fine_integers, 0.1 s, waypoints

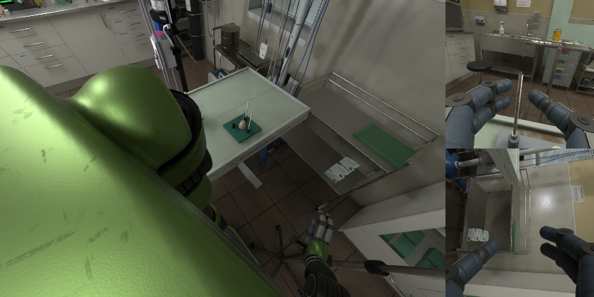R 407 -72 127, 90 40 -17, 16 7 99, 49, tips 0 -34 145, 12 33 146, -12 33 146. L -187 535 144, -99 -12 -10, -12 99 0, 20, tips 0 19 146, 12 -18 147, -12 -18 146. Base. Head 52 57. Camera 74 56 742, 34 43 -83, 79 -62 0
40717,-7200,12713,10794,16617,14047,4930,0,-3357,14517,1152,3283,14641,-1151,3283,14641,-18747,53536,14407,1019,-16725,859,1973,0,1921,14570,1151,-1766,14681,-1152,-1758,14626,0,0,0,9065,9873

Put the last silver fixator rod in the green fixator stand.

40781,-7183,12687,10901,16590,13889,4931,0,-3383,14520,1152,3215,14658,-1151,3215,14658,-20447,53370,14272,1010,-16727,859,2032,0,1965,14513,1151,-1790,14650,-1151,-1787,14636,4,-14,-4,8891,9902
